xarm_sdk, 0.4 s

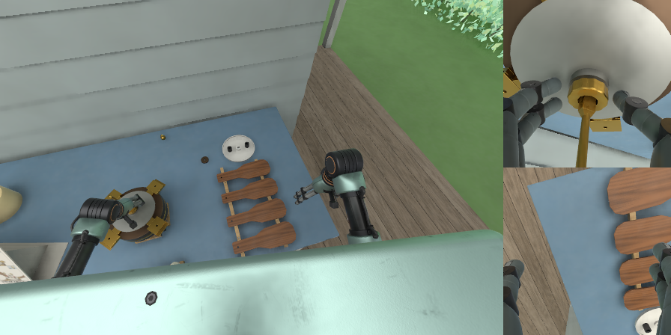R 358 -270 247, 0 0 -100, 0 100 0, 126, tips 0 -75 146, 12 74 147, -12 74 147. L 414 440 168, 36 20 -91, -61 79 -7, 52, tips 0 35 145, 12 -34 146, -12 -34 147. Base. Camera 118 -6 917, 50 -5 -87, -10 -99 0
right.set_servo_cartesian([357.6, -270.1, 246.8, -180.0, -0.1, -180.0])
right.set_gripper_position(850)
right.move_thumb(0.0, -74.9, 145.6)
right.move_index(11.5, 73.6, 146.7)
right.move_middle(-11.5, 73.6, 146.7)
left.set_servo_cartesian([413.6, 439.7, 167.9, -175.8, 23.8, -140.4])
left.set_gripper_position(350)
left.move_thumb(0.0, 35.3, 145.4)
left.move_index(11.5, -33.6, 146.4)
left.move_middle(-11.5, -33.7, 147.0)
base.move(0.0, 0.0, 0.0)

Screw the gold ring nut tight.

right.set_servo_cartesian([358.2, -270.7, 246.3, -180.0, -0.1, -180.0])
left.set_servo_cartesian([417.6, 439.3, 167.9, -176.0, 23.9, -90.2])
left.set_gripper_position(351)
left.move_thumb(0.0, 35.3, 146.0)
left.move_index(11.5, -33.3, 146.5)
left.move_middle(-11.5, -33.8, 147.0)
base.move(0.1, 0.0, 0.0)
